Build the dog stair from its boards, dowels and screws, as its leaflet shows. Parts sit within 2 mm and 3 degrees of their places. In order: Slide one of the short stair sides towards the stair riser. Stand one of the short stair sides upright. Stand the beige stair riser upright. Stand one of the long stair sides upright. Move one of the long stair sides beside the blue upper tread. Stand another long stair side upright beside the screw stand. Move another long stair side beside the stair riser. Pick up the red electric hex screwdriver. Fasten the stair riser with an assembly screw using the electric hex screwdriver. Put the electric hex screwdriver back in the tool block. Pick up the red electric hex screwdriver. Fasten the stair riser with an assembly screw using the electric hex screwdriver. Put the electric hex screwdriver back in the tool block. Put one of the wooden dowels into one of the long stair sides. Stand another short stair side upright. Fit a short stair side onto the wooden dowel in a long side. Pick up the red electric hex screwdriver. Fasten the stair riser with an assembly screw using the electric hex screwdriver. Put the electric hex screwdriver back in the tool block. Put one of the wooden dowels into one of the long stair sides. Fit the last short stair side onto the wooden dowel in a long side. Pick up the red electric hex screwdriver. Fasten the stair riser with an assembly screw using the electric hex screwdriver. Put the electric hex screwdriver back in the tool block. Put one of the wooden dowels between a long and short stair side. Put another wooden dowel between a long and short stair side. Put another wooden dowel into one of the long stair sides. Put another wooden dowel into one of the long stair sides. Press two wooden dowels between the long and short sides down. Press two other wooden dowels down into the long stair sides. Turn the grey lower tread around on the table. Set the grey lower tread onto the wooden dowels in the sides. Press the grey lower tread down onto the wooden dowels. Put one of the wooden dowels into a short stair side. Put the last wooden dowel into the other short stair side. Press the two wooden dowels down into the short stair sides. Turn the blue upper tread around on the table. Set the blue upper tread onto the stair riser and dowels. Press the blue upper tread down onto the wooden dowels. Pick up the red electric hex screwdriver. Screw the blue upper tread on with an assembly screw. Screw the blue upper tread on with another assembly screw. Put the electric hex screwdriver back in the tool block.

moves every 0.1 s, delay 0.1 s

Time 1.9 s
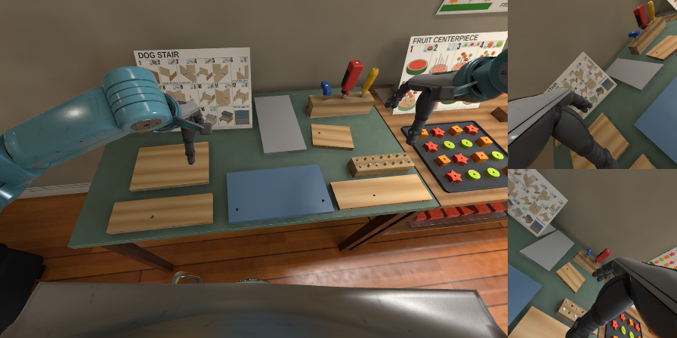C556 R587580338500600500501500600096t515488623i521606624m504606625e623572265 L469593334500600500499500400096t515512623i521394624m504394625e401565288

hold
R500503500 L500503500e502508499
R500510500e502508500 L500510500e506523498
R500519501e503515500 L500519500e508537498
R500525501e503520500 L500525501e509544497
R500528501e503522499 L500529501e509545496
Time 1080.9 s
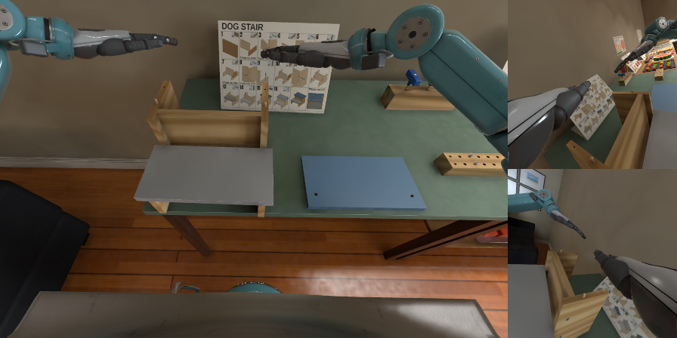C556 R528569348457590493441478577029t555604574i527643597m504653602e613555287 L447566355544590497446524420029t555396574i526357597m504347602e391562278

R530490493498516489500 L501488487498487510500
R530489493498516489500 L501489486497487509500e489484495
R529490493498516490500 L501489485497486509500
R529490493497516490500 L501490485498486510500
R529490493497515490500 L501490485498487510500
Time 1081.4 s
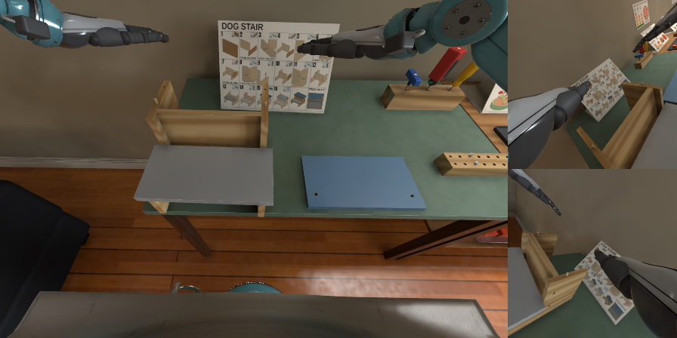C556 R542564345472596500461489591029t555604574i527643597m504653602e619548283 L447561348529596502462513408029t555396574i526357597m504347602e387556276

R529490493498515489500 L501491487497487510500
R530490493498516489500 L501492488497486509500
R530490494498516489500 L501494490497486510500
R529490494498516490500 L501495493497487510500
R526491494498514491500 L502497497497487510500
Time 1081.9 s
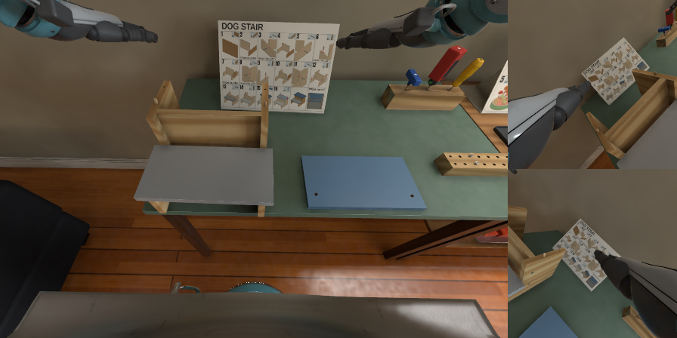C556 R559559342490600501487497599029t555604574i527643597m504653602e623541280 L446557342511599502485504401029t555396574i526357597m504347602e388550280

R522493495498512492500 L502499499498488509500
R513496497498507495500 L501500500499492506500
hold
R500500500500500499500
hold
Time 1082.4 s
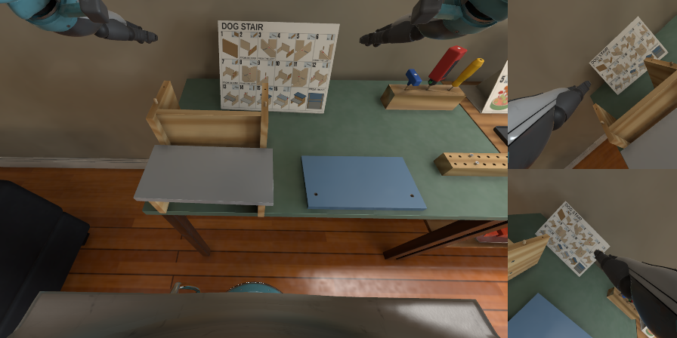C556 R566556340499600500501500600029t555604574i527643597m504653602e623538280 L446556342500600501499501400029t555396574i526357597m504347602e392547286

hold
hold
hold
R499499500 L500499499
hold
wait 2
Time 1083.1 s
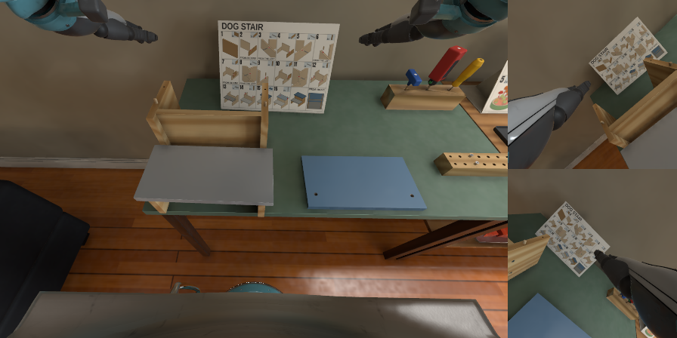C556 R566556340500600500501500600029t555604574i527643597m504653602e623537280 L446556341500600501499501400029t555396574i526357597m504347602e392547286

B500498500
B499490500
B498480500
R503500500 B497469499
B496459499
B495451499
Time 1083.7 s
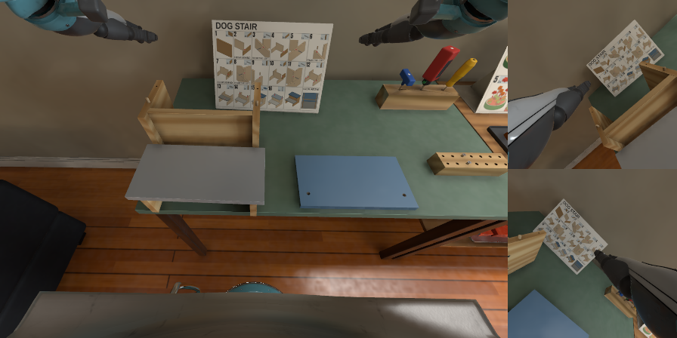C556 R566556340500600500501500600029t555604574i527643597m504653602e626537280 L447556341501600501499501400029t555396574i526357597m504347602e395547285

B494444499
B494439499
B494436499
B494434499
B493434499
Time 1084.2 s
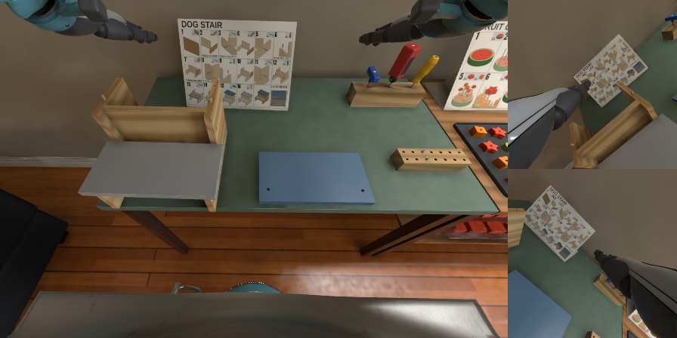C556 R566556340500600500501500600029t555604574i527643597m504653602e623537280 L446556341500600501499501400029t555396574i526357597m504347602e392547286

B493436499
B494440499
B495446499
B495452500
B496460500
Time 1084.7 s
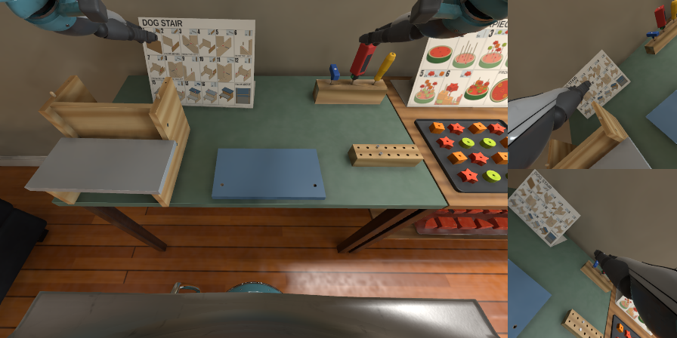C556 R566556340500600500501500600029t555604574i527643597m504653602e623537280 L446556341500600501499501400029t555396574i526357597m504347602e392547286

B497470499
B498480499
B499490500
hold
hold
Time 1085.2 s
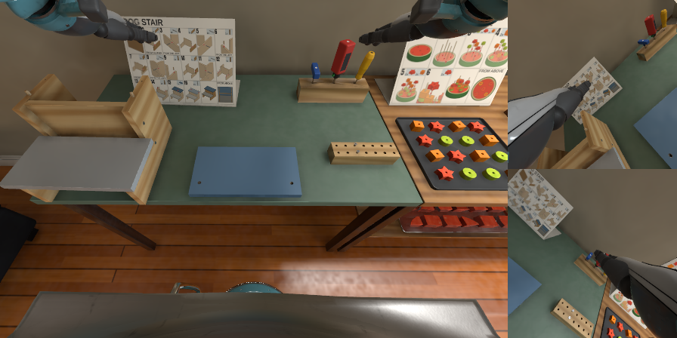C556 R566556340500600500501500600029t555604574i527643597m504653602e623537280 L446556341500600501499501400029t555396574i526357597m504347602e392547286

hold
hold
hold
hold
hold
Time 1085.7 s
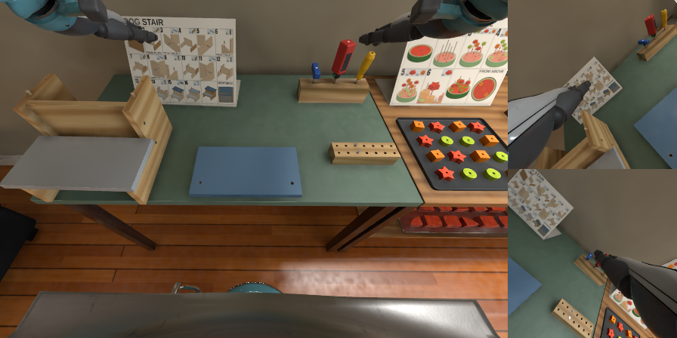C556 R566556340500600500501500600029t555604574i527643597m504653602e623537280 L446556341500600501499501400029t555396574i526357597m504347602e392547286

Li500501501
Lt502506505i496512513m499513511
Lt500518511i491542528m499556524
Lt491531513i491574528m500596501
Lt478541506i495579514m502590466
Lt471542496i500554500m503552450
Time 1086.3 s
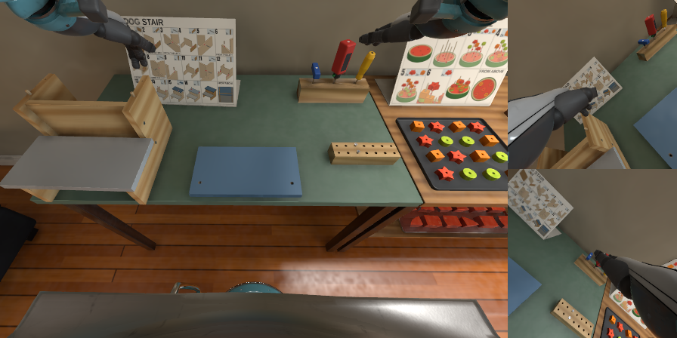C556 R566556340500600500501500600029t555604574i527643597m504653602e623537280 L446556341500600501499501400000t549418587i517412628m503426619e392547286

Lt478529494i501525496m502515467
Lt487516496i501508498
Li500504499m500500497
Rt501500500i500499502 Lt498502499i500505499m500500499
Rt502494505i496487513m500488511 Lt498502499i500502499
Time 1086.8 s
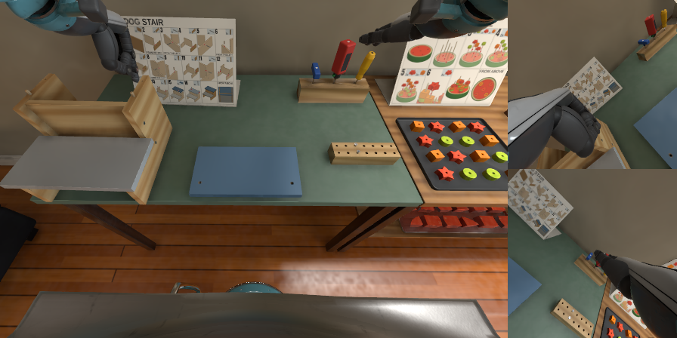C556 R566556340500600500501500600029t555604574i527644597m504653602e623537280 L446556341500600501499501400000t523454582i517451625m506456575e392547286

Rt500482511i490457529m499446524
Rt490469513i491426528m500405502
Rt478459506i495422514m502409461 Lt499501499
Rt470458498i499450501m503447452
Rt477469493i501478497m502485470
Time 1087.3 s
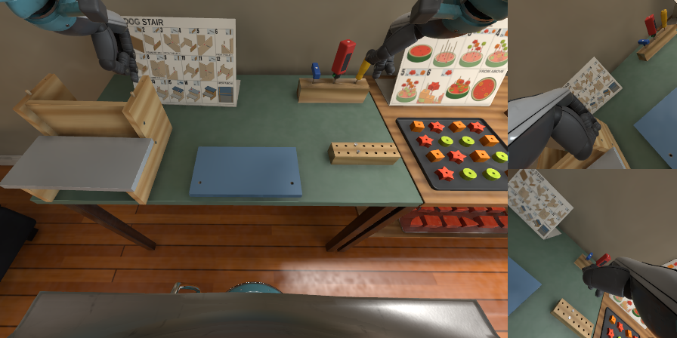C556 R566556340500600500501500600000t541569587i516564628m505549594e623537280 L446556341500600501499501400000t521456580i517452624m506456575e392547286

Rt486484494i500496499
Rt493495497i500497499m500500495
R497503499t497498498m500500496 L502503501500501500500
R490511496500502501500i501497499 L508512505500503499500
R481521493499503502500i500499500 L515522509500506498500
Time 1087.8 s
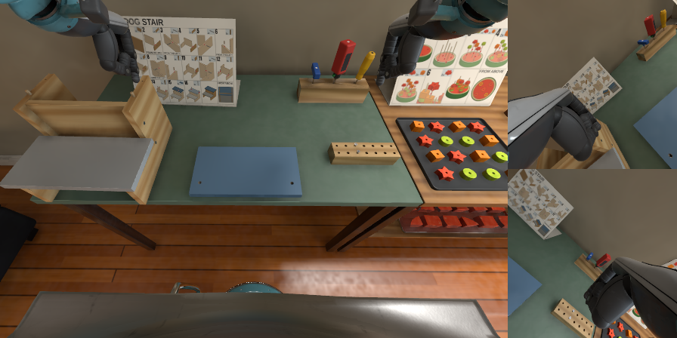C556 R565557340500600500501500600000t522545581i517548625m506544575e623538280 L447557342500600501498501400000t521456580i517452624m506456575e393547286

R473530491498505502500 L520529512500508498500
R469535489498505502500 L523534514500509497500
R466537487499506502500 L525537515499510497500
R465538487499506503500 L526538515500511497500
R465539487498506503500 L527539515500511497500
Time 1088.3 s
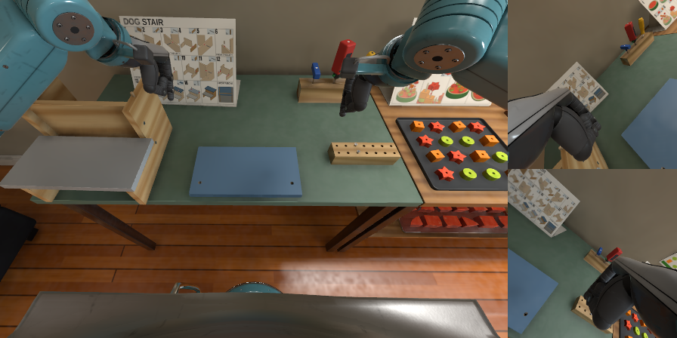C556 R548575334495600498512503599000t521544580i517548624m506543574e615547288 L460575349505600499480500402000t521456580i517452624m506456575e398558288

R465539487498506503500 L527539515500511496500
R465538487498506503500e474522513 L527539516500511496500
R465538487499506503500e473522511 L527539516500511496500
R465539487499506503500e471524509 L527539516500511497500
R465539487498506503500 L527539516500511497500
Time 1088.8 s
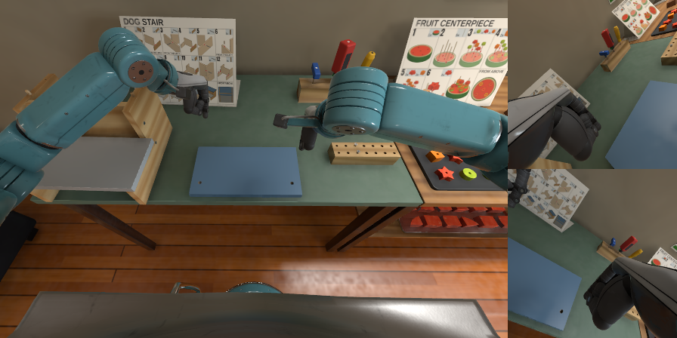C556 R532594327490599496521506598000t521544580i517548624m506543574e604557293 L473594357510599496463500407000t521456580i517452624m506456575e405566289

R465539487498506503500 L527539516500511496500
R465538487499505503500 L527538516500510496500
R466538487499505503500 L526538515500510497500
R467537487499506502500 L525536514501510497500
R470533489499505502500e471519497 L522532514501509497500
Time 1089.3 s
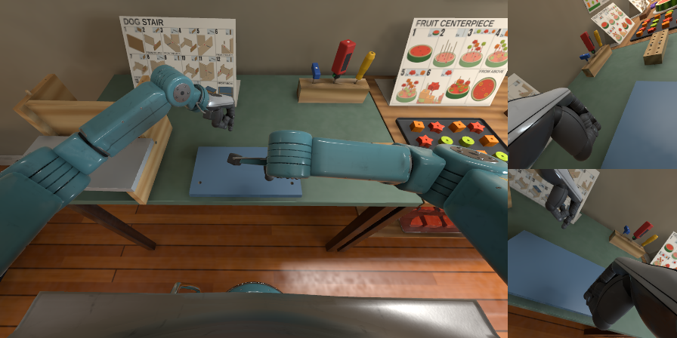C556 R514614321485599494531511595000t521544580i517548624m506543574e587571294 L487614365515599493446502416000t521456580i517452624m506456575e418573293

R474528490499504502500e476515497 L519528512500507497500
R479524492499504502500e481513496 L517523510500506498500
R484518494499503502500 L513518508501505498500
R491509497 L506509504
L501503501
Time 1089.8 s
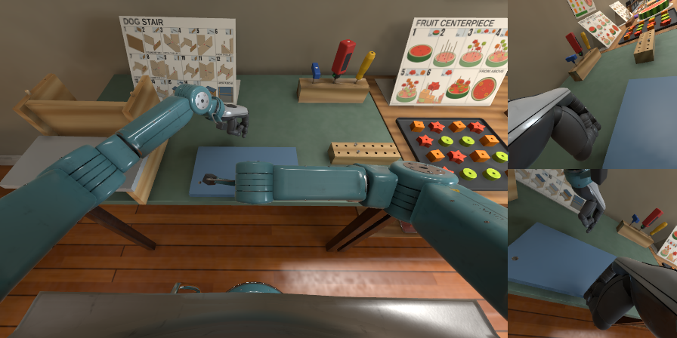C556 R502626316481598493537514592000t521544580i517548624m506543574e574579292 L496627370518598491436505423000t521456580i517452624m506456575e433575296

hold
hold
R501510501 L501510500
R501520501501500500500 L501519500
R501524501 L501523499499500501500
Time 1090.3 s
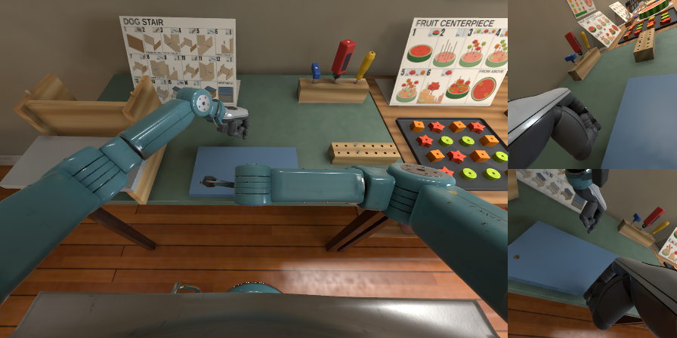C556 R502629316481598493537513592000t521544580i517548624m506543574e575580292 L496629370518598491436505423000t521456580i517452624m506456575e433576296

R500520502 L500521498
R500516501 L500516498500500500500
R500510501 L499511499
R500506503 L500505498
R500503505 L501503495
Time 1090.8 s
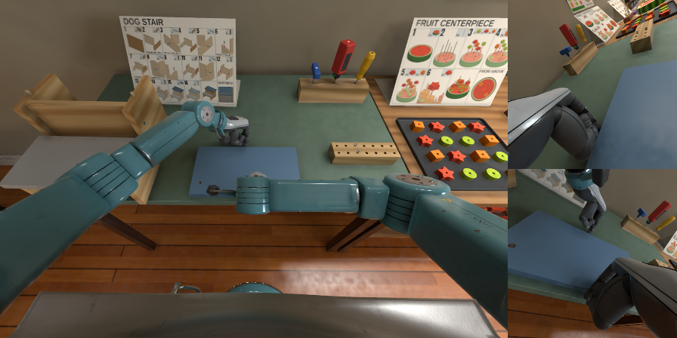C556 R502638317481598494537513592000t521544580i517547624m506543574e575583289 L496638369518598491436504423000t521456580i517452624m506456575e437578294

R500501506 L500501494
R500500507 L499501494i499497501
Li500497501
R500500504i499507503
Ri499508503 Li500502500
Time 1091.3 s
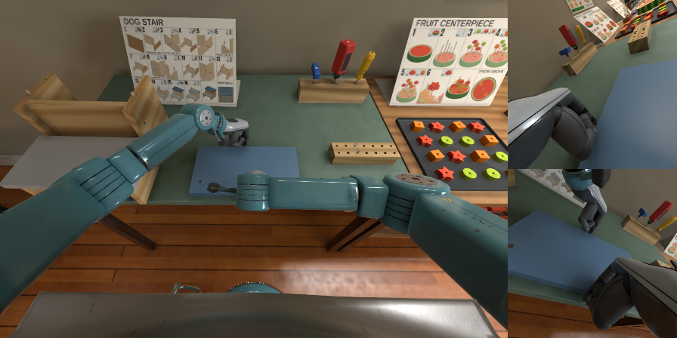C556 R502638319481598494537513592000t521544580i518542622m506543574e574583289 L496638367518598492436505423000t521456580i516446626m506456575e435580293

Li500504499
Ri499508503
R502500503i498509503 Li501508498
R506500505i498510503e506496502 L497501498499499500500i501509497
R512500507i498510503e510495502 L494501497499498500500i502510497
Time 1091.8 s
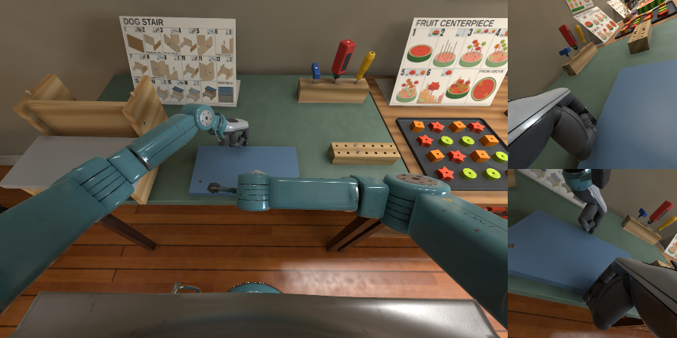C556 R502638319481598494536513592000t521544580i518543623m506543574e574583289 L496638367518598492437505423000t521456580i516446626m506456575e435580293

R515500508i498511503e513495501 L491501496500498500500i502513496
R515500508500501500500i498509503 L491502495500498500500i503515495
R514500510i498510503 L493502494499497500500i503516495
R514500511 L494502494499497500500i503516494e489501497
R514500512i498513504 L494502493499498500500i502517494
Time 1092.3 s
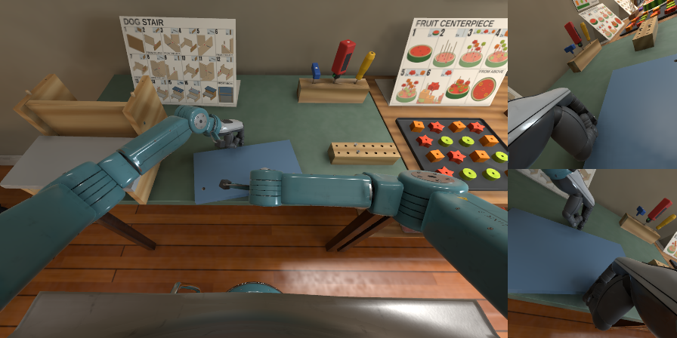C556 R509638321481598493536513592000t521543581i518542622m506543574e581581289 L491638367518598493441505419000t521456580i517446626m506456575e429581291

R514500512i497514504 L495501492499498500500
R513500512 L496501491498498500500i503518493
R512500512i497515504 L497502491498498500500
R511500513i497515505 L499501490499498499500i503517493
R510500514i497516505 L500501489499498499500i502517493
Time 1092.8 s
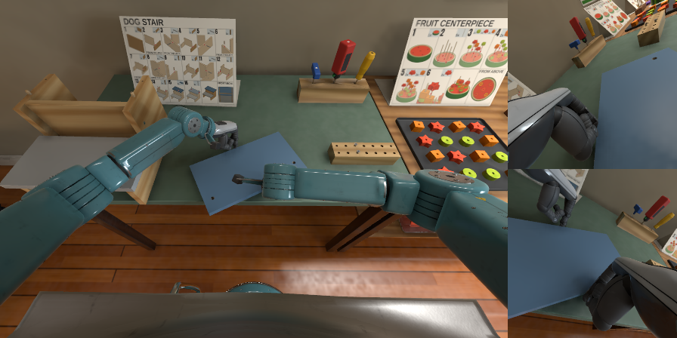C556 R515638324481598493537513592000t521543581i518542623m506543574e586580289 L486638365517598494445505416000t521456580i518449626m506456575e425581289

R509500515i497518505 L500501489498498499500i501517493
R509500515i496520506 L502501489498498499500i502516493
R508500515i496521505 L503500488499498499500
R506500514i496521505 L504499488499499498500i502513494
R506500515i497520504e503494504 L504499488499499498500i502510495
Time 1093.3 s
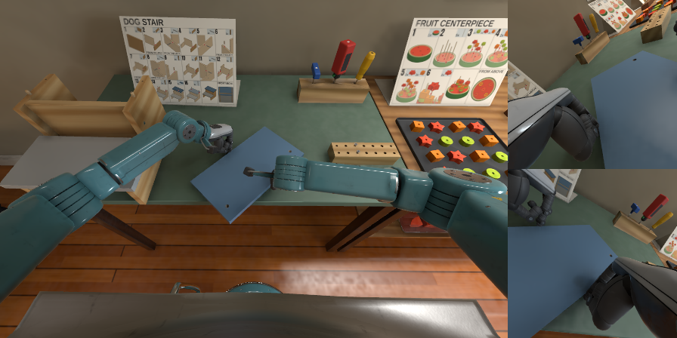C556 R521638330482598494537513592000t521544580i517548625m506543574e591579288 L483638362517598495450504414000t521457580i518456623m506456575e421583286

R505500515 L504499489499498498500i502509496
R504501514i498514502 L505499489499497499500
R503501513 L505498489499497499500i502508496
R503501513i498511502 L505499489
R503501513i499508501 L506498489500498498500i502508496
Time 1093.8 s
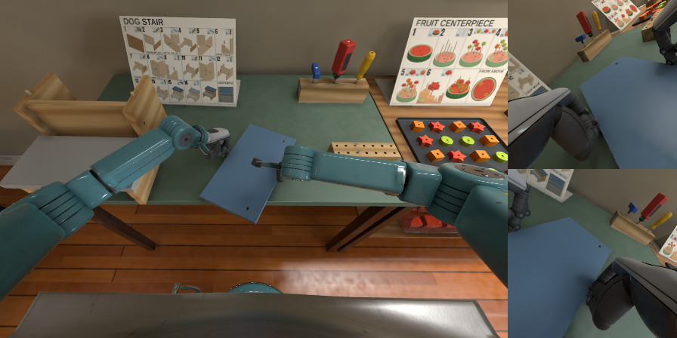C556 R526637336482598494538513592000t521544580i515559627m506543574e593576289 L481638357518598495454504411000t521457581i519461621m506456575e416585282

R502502513i499505501 L506498490500497498500
R502502513i500501500 L505498490500497499500
R502502513 L505498491500497499500i501503499
R501502513i500499500 L506498491499497499500i500501500
R501501513 L506497490499497499500i499500500
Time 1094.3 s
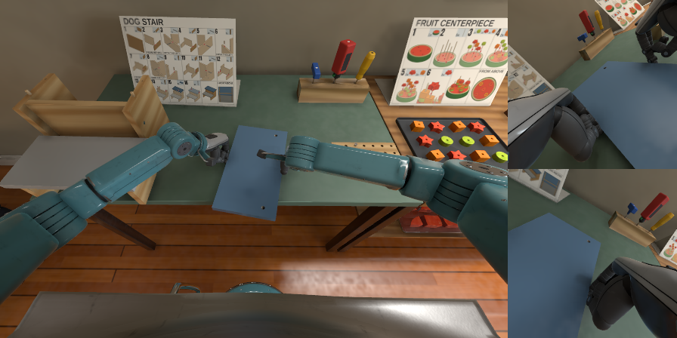C556 R529638342482598494538513592000t521544580i516557627m506543574e594575290 L481638353518598496459504409000t521457581i519461621m506456575e414586279

R500501514i500500501 L506498490500498499500i499499501
R499501514 L507498490500498499500i500499500
R498501512 L506499491500498499500i499498501
R497500507i500499500 L506499494i499496502
Ri500498499 Li499495502
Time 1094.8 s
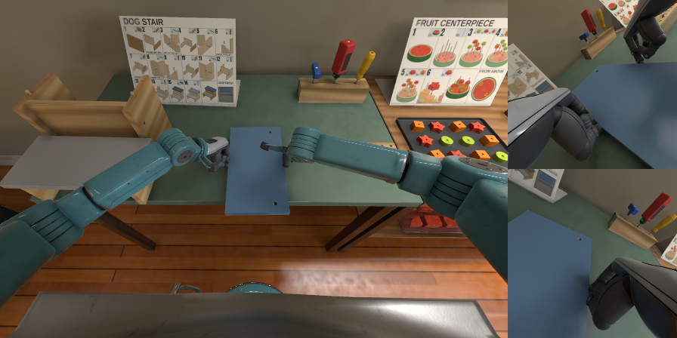C556 R531638348482598494538513592000t521544580i516555627m506543574e592574291 L482638349519598497463504407000t521456580i518458622m506456575e413588276

Ri500497499 L505499499500500499500i498494502
R496501500i501495499 Li498493502
Ri501493498 Li498493502
R495501503e497497503 L505499497500499499500i498492502
R495500507i501493498 L505498493500498499500i498491503
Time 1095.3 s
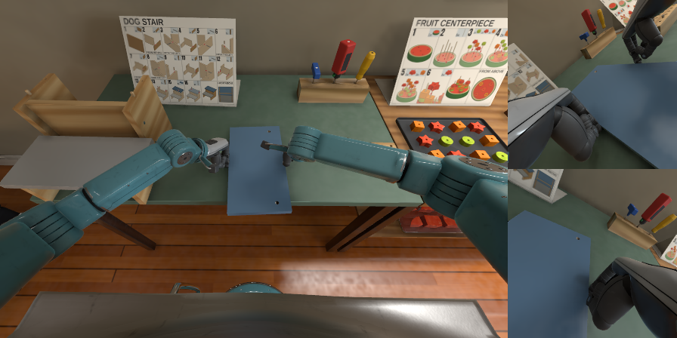C556 R531638349482598494538513592000t521544580i516553626m506543574e592573291 L482638348519598497464504407000t521457580i518455623m506456575e412589275

R494500509i501493498 L506498490500498499500i498494502
R493499510 L507499489500498499500i498494502
R492499511i501493498 L508499488500498499500
R491498511i501492497 L508499487500498499500
R490499511i502491497 L509499488500498499500
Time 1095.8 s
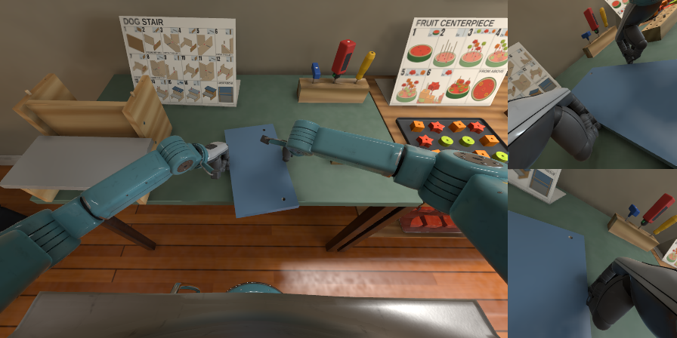C556 R531638354482598494538513592000t521544580i516552626m506543574e590572293 L482638343519598498468504405000t521456580i517451625m506456575e412590272

R489499510i502490496 L509499489500498499500i499497501
R489498509i502491497 L510499489500498499500i499497501
R489499509 L510499489500497499500e503503497
R488498509i502487495 L511499490500497499500i499496501e503503497
R488499508i501489496 L511499490500498499500e505505496
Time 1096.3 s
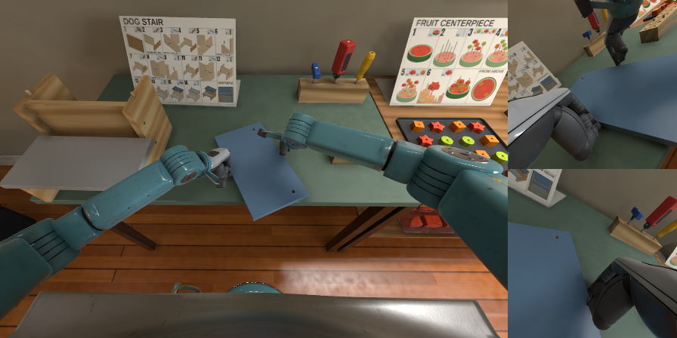C556 R529638359482598494538513592000t521544580i517552626m506543574e585572295 L484638338519598499473504404000t521456580i517453624m506456575e412593269

R488499508i502488495 L511499490500498499500
R488499508 L511498491500497499500i498492503
R487498507 L511499492500497499500
R487498506i503484494 L511499493500498499500i498492503
R487499506i503486494 L511499493500498499500i498492502
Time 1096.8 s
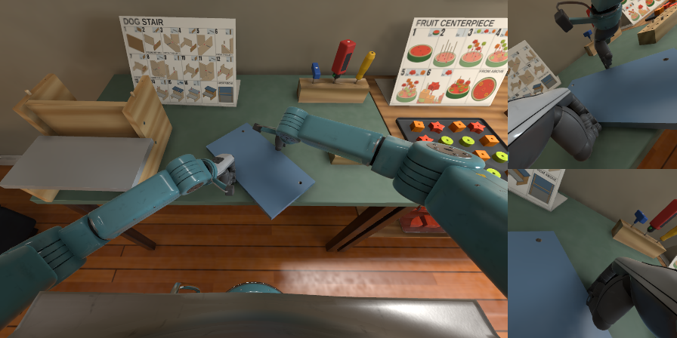C556 R526638364482598494538513592000t521544580i517552626m506543574e580571296 L488638333519598500478504402000t521456580i518455623m506456575e414596266

R487499506i503485494 L512498494500497499500i498491502
R486499505 L512498494501497500500
R486498504 L513497495501497500500i498491502
R486498504i500487494 L513498496501497499500
R486498504i499487494 L512498497501497499500i498490503
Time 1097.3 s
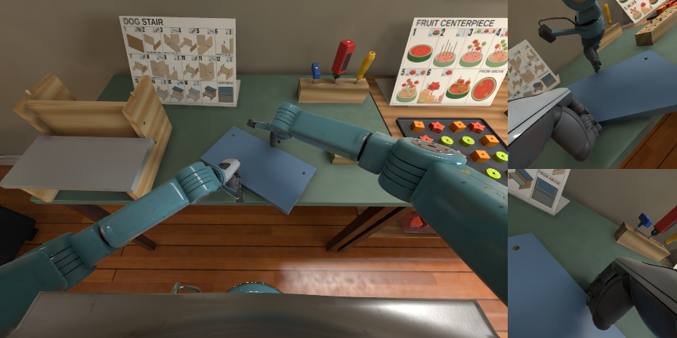C556 R522638368482598494538513592000t521544580i520550625m506543574e573571298 L493638329519598500483504402000t521457580i518457623m506456575e418598264

R485498503i499488494 L512498497500497499500
R486498503 L513498497500497500500i498489503
R486498503i502488495 L513498498501497500500i497488503
R486498502i504483493 L513498499501497500500
R485499502 L513498499501497499500i497487504
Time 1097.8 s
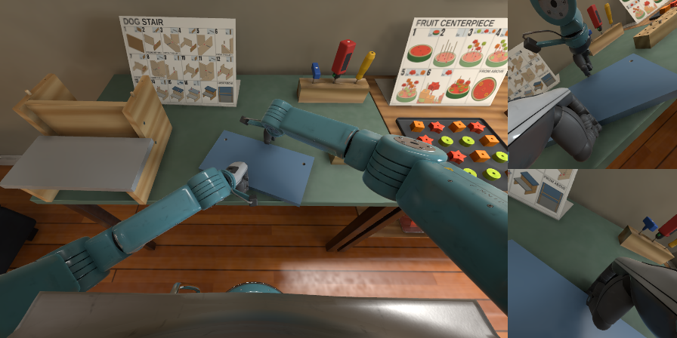C556 R517638371482598494538513592000t521544580i517551625m506543574e566570299 L499638326519598502488504401000t521457581i518456623m506456575e423601263

R486499501 L513499499500497499500
R488499499 L510499501500497500500i497486504
R492499498i503486494 Li497484504
Li496482505
Li496482505
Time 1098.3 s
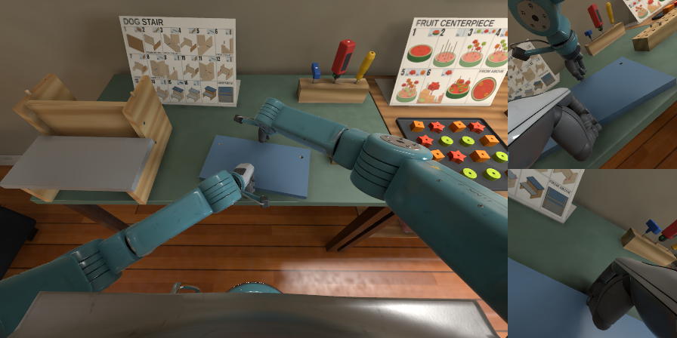C556 R513638372481598494537512592000t521544580i517550625m506543574e560569299 L503638325519598502492504400000t521456580i518455624m506456575e429603263

hold
L501499503i496482504
L504500503501499500500i497483504
R496499498 L508500503i496482505
L511501503500498500500i496481505
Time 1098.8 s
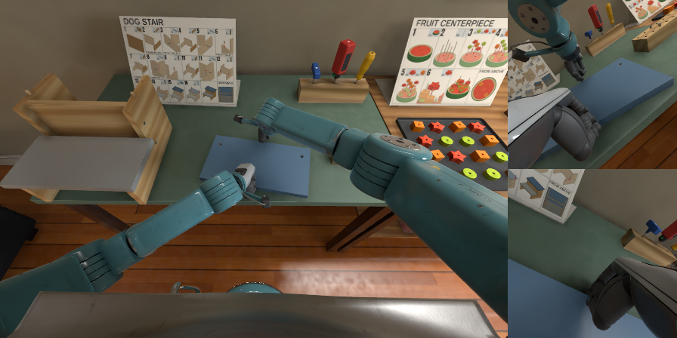C556 R513638372482598494537512592000t521544580i517550625m506543574e560569299 L504638325519598503492504400000t521456580i518455623m506456575e429603263

R495499498i504483492 L511501503500498500500i496482505
L511501504500498500500
L511501504501498500500e510499505
L511501504501498500500i497484504
R496500497 L509500504i497485503
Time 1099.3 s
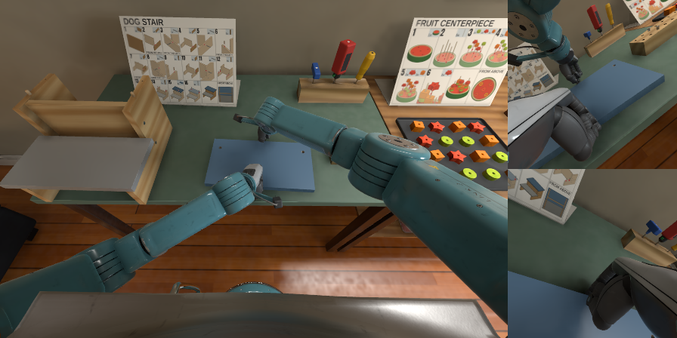C556 R513638373481598494537512592000t521544580i517550625m506543574e559569299 L510638325520598503495504400000t521456580i517454624m506456575e435604264

L505500504i497486503
hold
Ri502489495 Li496483505
Li497486505
Ri503484493 Li497485505
Li498489503
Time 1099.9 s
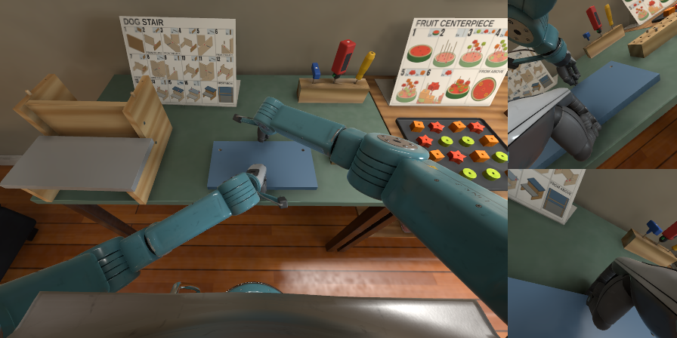C556 R512638373481598494537512592000t521544580i517551625m506543574e559569299 L512638325520598503495504400000t521456580i518454624m506456575e437604264

R497499498 L499501503i498491503
R497499502 L499501498
R497499507i502487494 L499500493500499500500
R498499511i502488494 L499501490i498493502
R498499512 L500501489i499494501
R499499508i500499500 L500500492i500501500
